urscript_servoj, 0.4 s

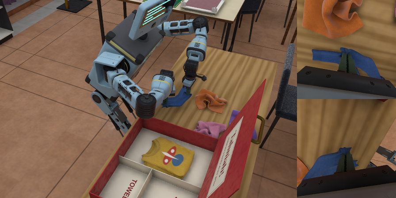R joints 121 36 -99 135 87 -83 -22, 333 -117 876, -1 1 -100, -86 -51 1, 3. L joints 135 16 -114 108 -80 67 83, 433 33 876, 0 -1 -100, -5 -100 1, 3. Torso joints 383. Base. Camera 786 -1303 2056, -32 67 -67, 90 43 0
servoj([2.1125, 0.6325, -1.7214, 2.3605, 1.5149, -1.4504, -0.3769]) # right
rq_move(247) # right
servoj([2.3636, 0.2845, -1.9820, 1.8842, -1.3886, 1.1731, 1.4537]) # left
rq_move(248) # left
set_torso([0.383])
set_base([0.000, 0.000, 0.0000])

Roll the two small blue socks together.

servoj([2.1025, 0.4510, -1.7013, 2.3061, 1.5219, -1.4579, -0.2790]) # right
rq_move(250) # right
servoj([2.4202, 0.4306, -2.0411, 2.0464, -1.4164, 1.1474, 1.4827]) # left
rq_move(250) # left
set_base([0.000, 0.000, -0.0001])
